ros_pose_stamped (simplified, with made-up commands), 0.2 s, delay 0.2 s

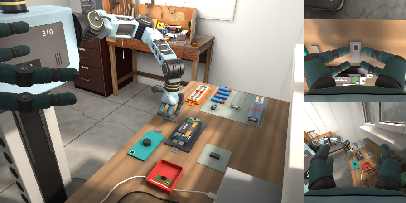R 454 -185 430, 14 98 -11, 94 -17 -28, 112, tips 19 -66 131, 19 66 131, -19 66 131, -19 -66 131. L 370 356 11, 0 0 -100, -6 100 0, 22, tips 19 19 109, 19 -19 109, -19 -18 109, -19 19 109. Base. Camera 740 -343 531, -48 73 -49, 83 55 1
right_pose: {position: {x: 0.4540, y: -0.1850, z: 0.4297}, orientation: {x: -0.628, y: -0.403, z: -0.435, w: 0.504}}
right_gripper: {position: 0.1117}
right_thumb: {thumb_x: 0.0186, thumb_y: -0.0658, thumb_z: 0.1312}
right_index: {index_x: 0.0186, index_y: 0.0657, index_z: 0.1312}
right_middle: {middle_x: -0.0186, middle_y: 0.0657, middle_z: 0.1312}
right_ring: {ring_x: -0.0186, ring_y: -0.0657, ring_z: 0.1312}
left_pose: {position: {x: 0.3696, y: 0.3564, z: 0.0107}, orientation: {x: 0.031, y: -1.000, z: 0.000, w: 0.002}}
left_gripper: {position: 0.0224}
left_thumb: {thumb_x: 0.0186, thumb_y: 0.0193, thumb_z: 0.1094}
left_index: {index_x: 0.0186, index_y: -0.0193, index_z: 0.1093}
left_middle: {middle_x: -0.0186, middle_y: -0.0184, middle_z: 0.1086}
left_ring: {ring_x: -0.0186, ring_y: 0.0190, ring_z: 0.1090}
base: {forward: 0.0000, left: 0.0000, turn_left: 0.000}

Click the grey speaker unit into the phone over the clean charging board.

right_pose: {position: {x: 0.4542, y: -0.1850, z: 0.4296}, orientation: {x: -0.628, y: -0.403, z: -0.435, w: 0.504}}
left_pose: {position: {x: 0.3701, y: 0.3572, z: -0.0029}, orientation: {x: 0.028, y: -1.000, z: 0.000, w: 0.003}}
left_gripper: {position: 0.0225}
left_thumb: {thumb_x: 0.0186, thumb_y: 0.0197, thumb_z: 0.1094}
left_index: {index_x: 0.0186, index_y: -0.0193, index_z: 0.1092}
left_middle: {middle_x: -0.0186, middle_y: -0.0187, middle_z: 0.1087}
left_ring: {ring_x: -0.0186, ring_y: 0.0192, ring_z: 0.1091}
base: {forward: -0.0001, left: -0.0002, turn_left: 0.000}
